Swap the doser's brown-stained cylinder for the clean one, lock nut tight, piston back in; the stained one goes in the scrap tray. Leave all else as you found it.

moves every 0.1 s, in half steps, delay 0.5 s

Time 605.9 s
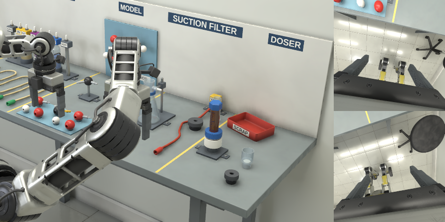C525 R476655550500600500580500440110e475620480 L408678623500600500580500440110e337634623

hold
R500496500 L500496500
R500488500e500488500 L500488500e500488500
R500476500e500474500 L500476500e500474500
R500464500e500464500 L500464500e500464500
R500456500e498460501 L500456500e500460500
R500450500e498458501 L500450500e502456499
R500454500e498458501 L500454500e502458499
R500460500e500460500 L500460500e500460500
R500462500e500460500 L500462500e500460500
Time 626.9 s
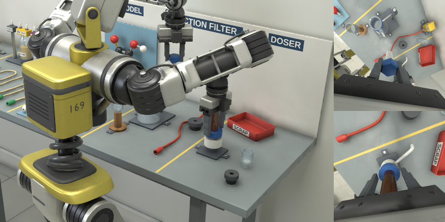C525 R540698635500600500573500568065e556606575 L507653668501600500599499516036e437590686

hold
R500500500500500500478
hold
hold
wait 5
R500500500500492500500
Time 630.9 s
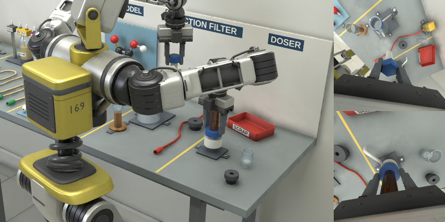C525 R541697635500600500577500437055e560616570 L507653668501600500599499516036e437590686

hold
hold
R500500500500502500510
R500500500500500500509
hold
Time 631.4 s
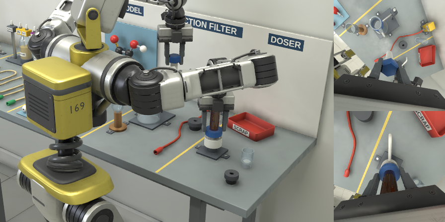C525 R540697635500600500599500512055e560618569 L507653668501600500599499516036e437590686

hold
R500500500500508500500
R500500500500548500500e498494504
R500500500500588500500
R500500500500606500500
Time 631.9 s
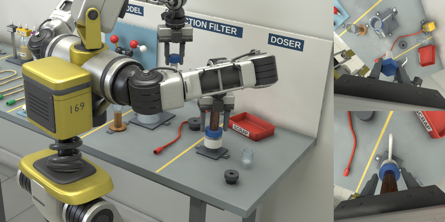C525 R540697635500600500599500513064e560618569 L507653668501600500599499516036e437590686

R500502500500610500500e498492501
R500502500500610500500
R498500501500610500500
R499500498500610500500
R500500500500610500500e498490501
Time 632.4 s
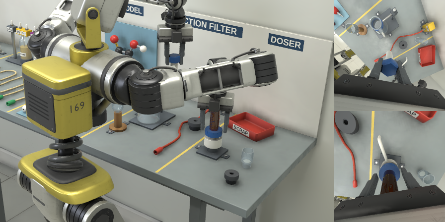C525 R541697635500600500595500468064e560617570 L507653668501600500599499516036e437590686

R500500500500610500500
R500500500500610500500
R502500499501610502500
R500500500501610502500e499490498
R500500500500610500500
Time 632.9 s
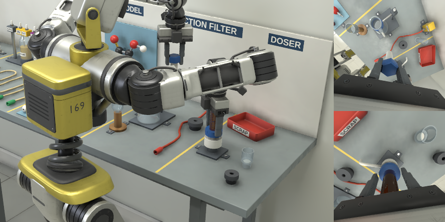C525 R540698635500600500521500402064e560616570 L507653668501600500599499516036e437590686

R500500500499610498500
R500500500500610500500
R500502500500610500500e497488503
R500502500500612500500
R498500501500610500500
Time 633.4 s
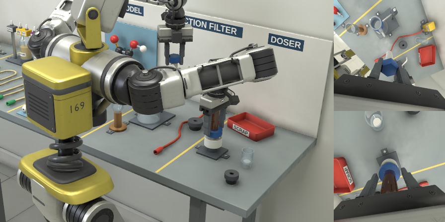C525 R540698635500600500426500433064e559614571 L507653668500600500599500516036e437590686

R500500500500610500500
R500500500500610500500e495486504
R500500500500610500500
R500500500500610500500
R500500500500610500500
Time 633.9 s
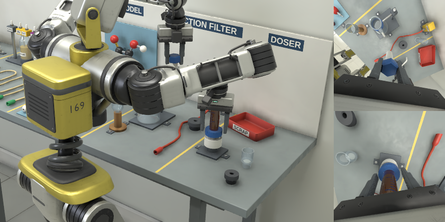C525 R540698635500600500405500531064e558612572 L507653668501600500599499516036e437590686

R500500500500610500500
R500500500500610500500e492484509
R500500500500610500500
R500500500500610500500
R499502498500602500500
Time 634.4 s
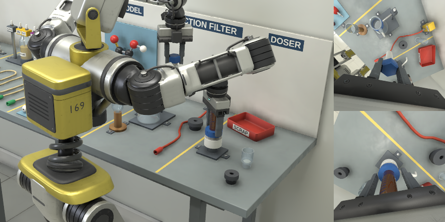C525 R540698635500600500478500598064e557610573 L507653668501600500599499516036e437590686

R500500500500564500500
R500500500500524500500
hold
hold
R500500500498498501479
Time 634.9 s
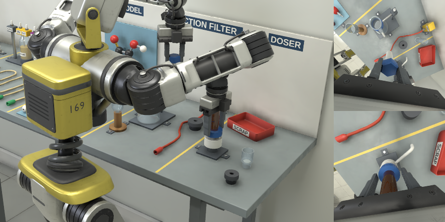C525 R540698635500600500579500562064e556605575 L507653668501600500599499516036e437590686

hold
R500500500500500500500
hold
R500500500500492500500
R500500500500454500500
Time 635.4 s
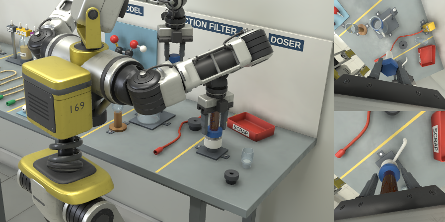C525 R540698635500600500585500553063e555605575 L507653668501600500599499516036e437590686

R500500500500412500500
R500500500500394500500
R500500500500390500500e503508497
R500500500500388500500
R501500502500390500500
R501500502500390500500
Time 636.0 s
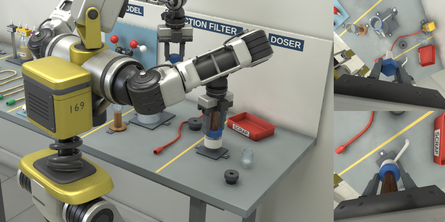C525 R540698635500600500576500565055e556606575 L507653668501600500599499516036e437590686

R501500502500390500500
R501500502500390500500
R501500502500388500500e502506499
R501500502500388500500
R500500503500390500500
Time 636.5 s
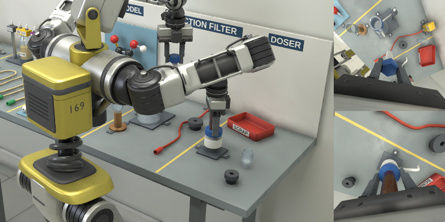C525 R540698634500600500473500596055e558610573 L507653668501600500599499516036e437590686

R500500503500390500500
R500500503500390500500e502504499
R500500503500390500500
R500500503500388500500
R500500503501388502500
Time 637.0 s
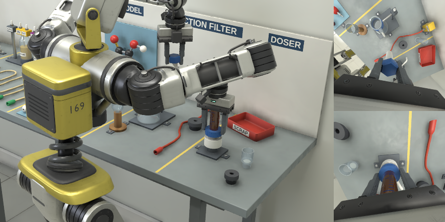C525 R540698634500600500403500525055e559613571 L507653668501600500599499516036e437590686

R498500501501390502500
R498500501500390500500e500502500
R498500501500390500500
R498500501500390500500
R498500501500388500500
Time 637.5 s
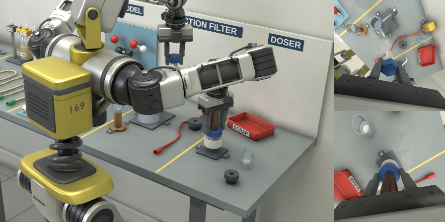C525 R541698634500600500430500429055e559615571 L507653668501600500599499516036e437590686

R497500500498388501500e500500500
R497500500498390501500
R499500498500390500500
R499500498500390500500
R499500498500390500500
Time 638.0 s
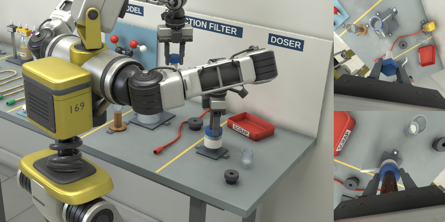C525 R541697635501600500526500403055e560617570 L507653668501600500599500516036e437590686

R499500498500396500500e500500500
R499500498500434500500
hold
hold
hold
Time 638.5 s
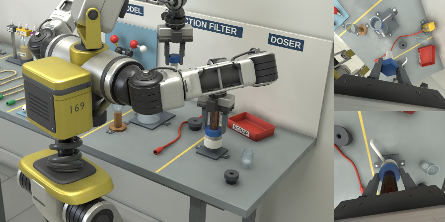C525 R541697635500600500593500464055e560618570 L507653668501600500599499516036e437590686

R502500499498500501510
R502500499498500501509
R500500500
hold
R500500500499524498500
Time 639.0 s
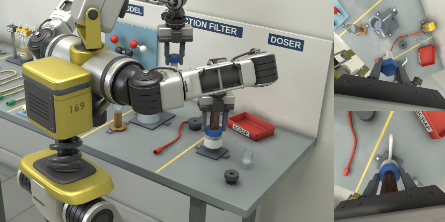C525 R541697635500600501599500513055e560618569 L507653668501600500599499516036e437590686

R500500500499568498500
R500500500502596499500
R500500500502604499500
R500500500500606500500e498490501
R500500500500608500500
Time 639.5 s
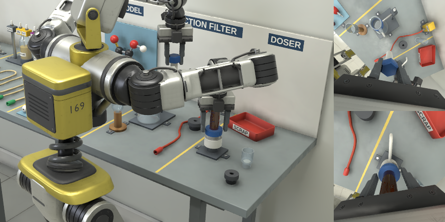C525 R541697635499600500599501513064e560618569 L507653668501600500599499516036e437590686

R500500500500606500500
R500502500500606500500
R500502500500606500500
R500500500500606500500e498492501
R500500500500582500500
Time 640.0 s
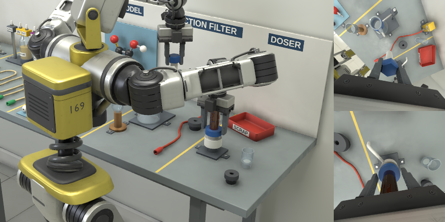C525 R541697635500600500570500428064e560616570 L507652668501600500599499516036e437590686

R500500500500540500500
hold
hold
R500500500
hold
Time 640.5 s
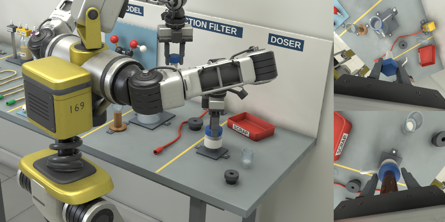C525 R541698634500600499487500401064e559616571 L507653668501600500599500516036e437590686

R500500500500500500479
hold
hold
hold
R500500500500476500500
R500500500500432500500
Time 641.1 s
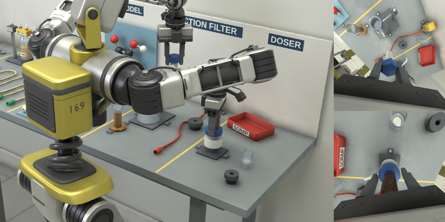C525 R541698634500600499470500405062e559615571 L507653668501600500599499516036e437590686

R500500500501404502500e502502496
R500500500501394502500
R500500500500392500500
R500500500502394499500
R500500500501394502500
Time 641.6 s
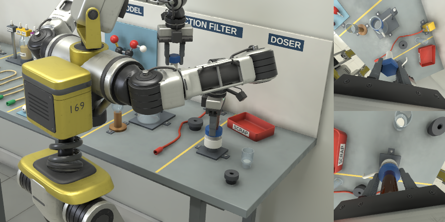C525 R541698634500600499493499400055e560616570 L507653668501600500599499516036e437590686

R500500500501392502500e500500500
R500500500501392502500
R500500500500394500500
R500498500500418500500
R500494500500460500500
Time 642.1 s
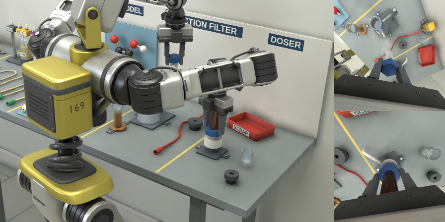C525 R541698634500600500574500432055e560617570 L507653668501600500599499516036e437590686

R500492500
hold
R500498500500500500500
hold
hold
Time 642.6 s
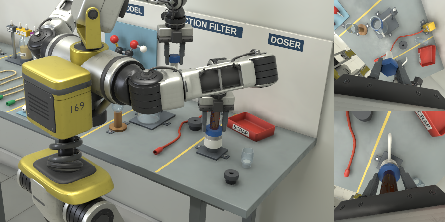C525 R541697634500600500599500514055e560618569 L507653668501600500599499516036e437590686

R500478500500504500500
R500452500500510500500
R500428500500520500500
R501412502500530500500e494452490
R500404500500534500500
R500402500500536500500
R501396502498538501500
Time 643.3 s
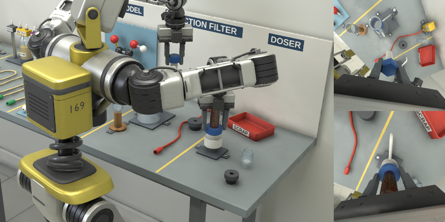C525 R541695634500600500599500513055e560617569 L507653668500600500599500516036e437590686

R506392500498542501500
R520394501499544498500e482450492
R535400504500548500500e482454494
R561420506500548500500e486470499
R583448507500548500500e491484505
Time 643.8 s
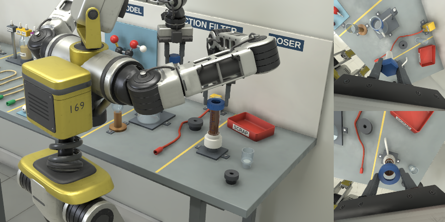C525 R541668635500600501598500483055e558603565 L507653668501600500599499516036e437590686

R594490508500552500500
R592530508499554498500
R566570506499552498500
R538596504502550499500
R518608503502546499500
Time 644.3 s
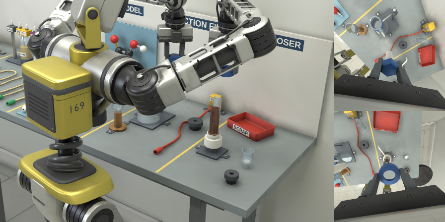C525 R551642635500600500582500442055e554593564 L507653668501600500599499516036e437590686

R506612500500542500500
R500612500500540500500e510536505
R499610498502540499500
R497608500502540499500
R500610500500538500500
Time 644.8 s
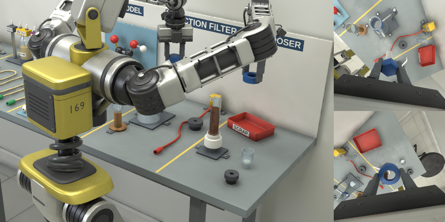C525 R568654637500600500548500412055e557600566 L507653668501600500599499516036e437590686

R501610502500538500500
R500606500500540500500
R500594500500536500500
R500576500502528499500e496536520
R500552500502516499500e496522514
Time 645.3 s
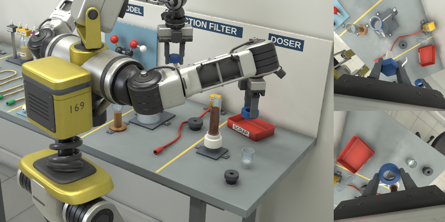C525 R569685637500600500511500401055e559611568 L507653668501600500599499516036e437590686

R500530500500506500500
R500512500
hold
hold
hold
